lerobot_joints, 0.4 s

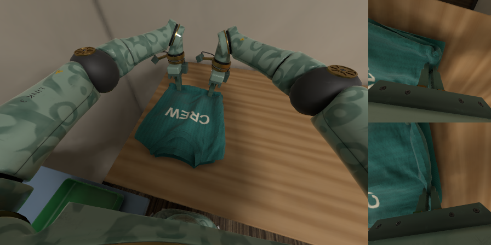R joints 100 2 -92 40 -115 102 -78, 647 -40 59, -5 12 -99, 99 -10 -6, 7. L joints 100 6 -90 37 -120 107 81, 664 105 62, -7 -8 -99, 99 -9 -6, 7. Torso joints 224. Base. Head 9 54. Camera 189 11 447, 58 9 -81, 15 -99 0
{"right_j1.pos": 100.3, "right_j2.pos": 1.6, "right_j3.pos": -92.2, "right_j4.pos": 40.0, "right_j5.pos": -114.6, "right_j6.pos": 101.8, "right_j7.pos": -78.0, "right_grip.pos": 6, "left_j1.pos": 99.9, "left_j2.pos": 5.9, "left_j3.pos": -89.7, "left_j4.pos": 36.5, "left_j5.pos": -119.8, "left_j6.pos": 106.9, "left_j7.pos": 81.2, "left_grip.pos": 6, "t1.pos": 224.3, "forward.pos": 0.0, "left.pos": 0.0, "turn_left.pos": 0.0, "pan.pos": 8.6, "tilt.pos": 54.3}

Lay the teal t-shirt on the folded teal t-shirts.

{"right_j1.pos": 100.1, "right_j2.pos": 1.2, "right_j3.pos": -92.2, "right_j4.pos": 39.3, "right_j5.pos": -114.7, "right_j6.pos": 101.5, "right_j7.pos": -78.2, "right_grip.pos": 6, "left_j1.pos": 99.9, "left_j2.pos": 5.1, "left_j3.pos": -89.9, "left_j4.pos": 35.1, "left_j5.pos": -119.9, "left_j6.pos": 106.8, "left_j7.pos": 80.7, "left_grip.pos": 6, "t1.pos": 224.2, "forward.pos": 0.2, "left.pos": 0.0, "turn_left.pos": 0.0, "pan.pos": 8.6, "tilt.pos": 54.3}
